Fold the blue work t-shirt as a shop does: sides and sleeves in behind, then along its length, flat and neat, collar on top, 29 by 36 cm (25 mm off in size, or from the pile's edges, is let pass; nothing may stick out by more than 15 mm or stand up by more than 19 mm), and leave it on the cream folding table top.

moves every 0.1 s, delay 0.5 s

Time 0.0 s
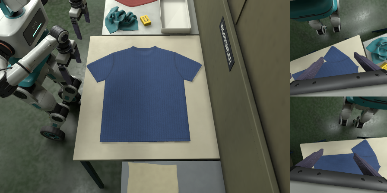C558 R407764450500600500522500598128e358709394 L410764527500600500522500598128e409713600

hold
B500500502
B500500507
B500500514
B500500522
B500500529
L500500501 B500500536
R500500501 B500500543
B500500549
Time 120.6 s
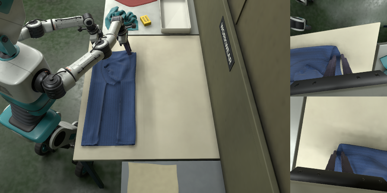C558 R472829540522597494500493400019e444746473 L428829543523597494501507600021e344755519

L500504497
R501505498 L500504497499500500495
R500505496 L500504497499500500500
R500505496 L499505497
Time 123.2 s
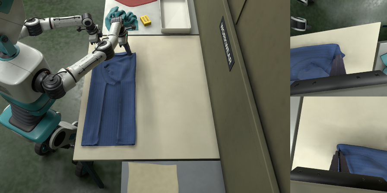C558 R472829538523597493500493400005e447745470 L428825541522597495500505600000e341754522

L500499502500500500509
L500499503501500500500
hold
L500500502
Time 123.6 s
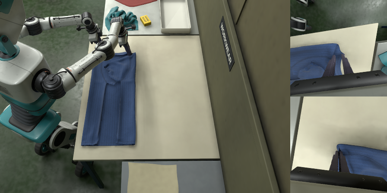C558 R472829538523597493500493400005e447745470 L428824541522598496500504600034e341753523

hold
hold
hold
hold
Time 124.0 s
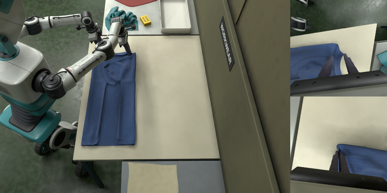C558 R472829538523597493500493400005e447745470 L427823542522597497500504600044e340753523

hold
L501501501
L501502501
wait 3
L500502500
L501504500500500501500
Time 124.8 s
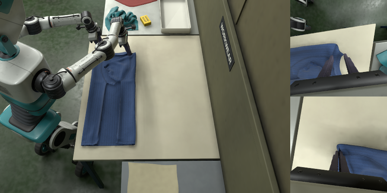C558 R472829538523597493500493400005e447745470 L427823542522597497499504600044e341753523

L501506501
L501507500
L501508501500501501500
L501508501
L501506500500500501500
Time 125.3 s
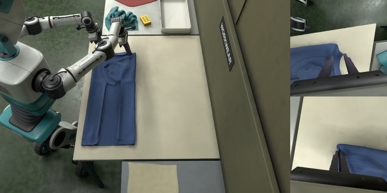C558 R472829538523597493500493400005e447745470 L427824542522598497499504600044e341753522

L501505501
hold
hold
L500501500
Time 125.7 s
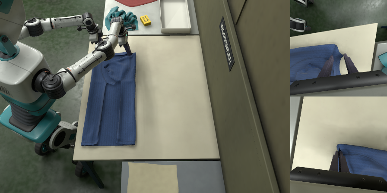C558 R472829538523597493500493400005e447745470 L428827542521598496500504600044e343754520

hold
hold
hold
L501501500
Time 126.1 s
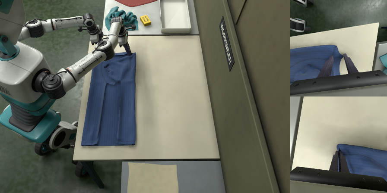C558 R472829538523597493500493400005e447745470 L428828542520598496500504600044e344754519

L501503500
L501504500
L501504500
L502504500
L502504500
hold
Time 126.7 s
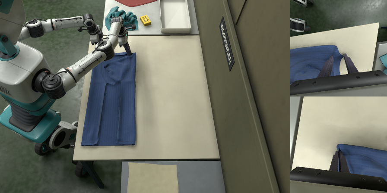C558 R472829538523597493500493400005e447745470 L428828542520598497500504600044e344754519

L500504501
hold
hold
L501505501
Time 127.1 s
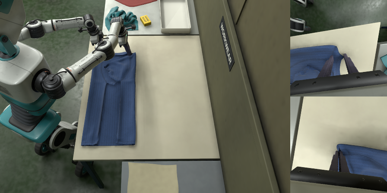C558 R472829538523597493500493400005e447745470 L428829542520598496500504600043e345755518

hold
hold
hold
L501505500500500500493
L501505499
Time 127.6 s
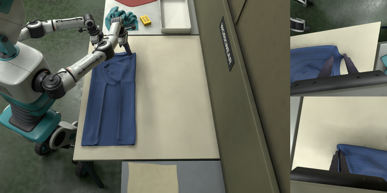C558 R472829538523597493500493400005e447745470 L428829542520598496500504600044e346755518

L501504499501500500490
L501505498
L500505499500500501490
L500505499500500501496
L500505500501499500497
L500505499501500500490
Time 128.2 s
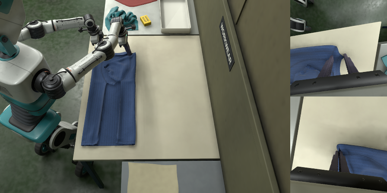C558 R472829538523597493500493400005e447745470 L428829542520598496500504600043e345755518

L500505499500500500492
L499505500501500500504
L499505500
L500505498500500501495
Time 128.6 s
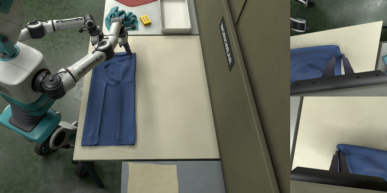C558 R472829538523597493500493400005e447745470 L428829541520598496500504600027e345755518

hold
hold
hold
hold
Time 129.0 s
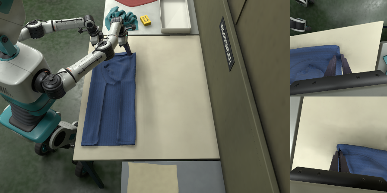C558 R472829538523597493500493400005e447745470 L428829540521598496501504600022e344755519

hold
hold
L500505500500500500494
L500505499
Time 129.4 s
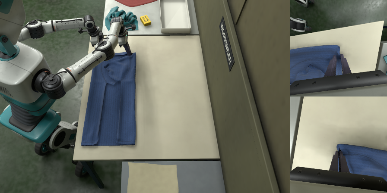C558 R472829538523597493500493400005e447745470 L428829540520598496501504600018e345755518

L500506499500499500491
L500506498
L500506497500500501491
L499506499
L499506499500500500495
L499505499500500500500
hold
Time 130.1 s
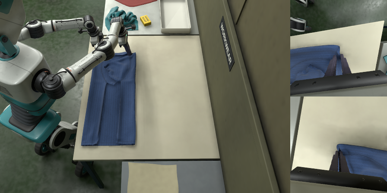C558 R472829538523597493500493400005e447745470 L429829539520598496500504600009e344755519

L500506500
hold
hold
hold
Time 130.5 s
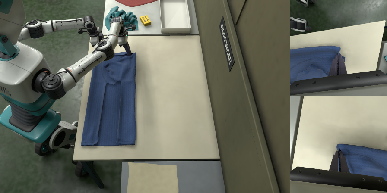C558 R472829538523597493500493400005e447745470 L429829539520598496500504600002e343756519

hold
R501502500 L499503500
R501499499 L499500500
R500496499501500501500 L500496500
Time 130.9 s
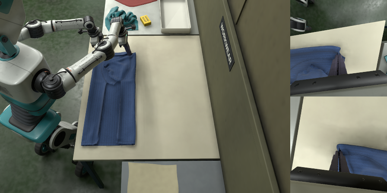C558 R472829538523597493500493400005e447745470 L429829539520598496500504600002e344756519

R500493499 L500493499501499500500
R500490498502499501500 L499491498
R500490497 L499490497501500500500
R500491496501500501500 L500490496501500500500
R499490496501500501500 L500490496
R500490495501500501500 L499490495
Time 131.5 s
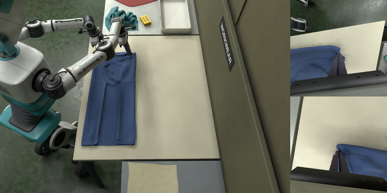C558 R472828537522597494500494400005e449743469 L429828538520598496500504600002e343755520

R500490493501500502500 L500490493501500500500
R501490491501500502500 L500490491
R500490489501500502500 L500490489
R500491488501500502500 L500491488
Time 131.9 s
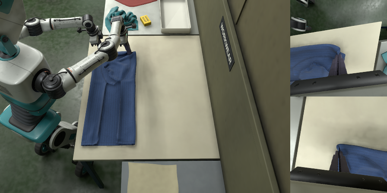C558 R472824536521598496501496400005e453740465 L428824537520598498499502600002e341753522

R500492488501500502500 L500493488
R500495488501500501500 L500494488
R500497488501500501500 L500496488501500500500
R500497488500500502500 L500497488
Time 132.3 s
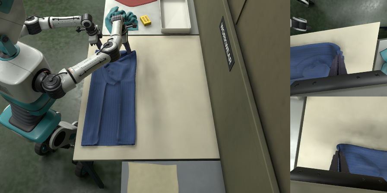C558 R472819533519598498501498400005e457737460 L428819534520598500499501600002e340752524

R500497488 L499498488
R500498489500500501500 L500498489
R500499489500500501500 L500499489
R501499489 L500499489
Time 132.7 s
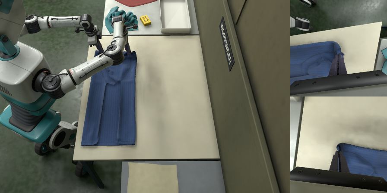C558 R472816527517599500501500400005e462735453 L428816528520598500499501600002e339751524

R501499490500500501500 L500499490e501497500
R500499492 L500499491e501496500
R500500493500500501500 L501500492
hold
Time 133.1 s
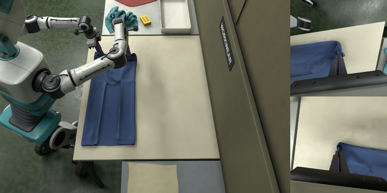C558 R472815522515599500501500400005e465734448 L428815524520598501499500600002e339751525

L500500499
R500500500
hold
hold
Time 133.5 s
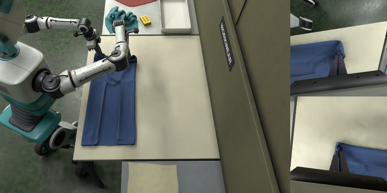C558 R472814518514599500501500400005e467734444 L428815519520598500499500600002e340750524

hold
hold
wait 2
R500500497 L500500496
R500500493 L500499493500500499500
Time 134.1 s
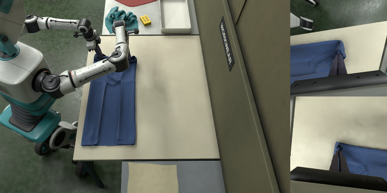C558 R472815518514599500501500400005e467734444 L428815519520598500499500600002e340750524

R500499490 L500499490500500498500
R500499490 L499500490500500498500
R500500489 L499500489500500498500
R500500487 L500500488499500498500
R500500486 L500500486499500498500
R500500486 L501499485500500498500
R500499485 L500499485500500497500
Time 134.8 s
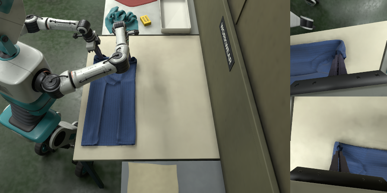C558 R472814514514599500501500400005e468733440 L428814515522597500499500600002e339751525

R500499485 L500500484500500497500
R500499485 L500500485500500497500
R501500484 L500499484500500497500
R501500483 L500499484500500497500
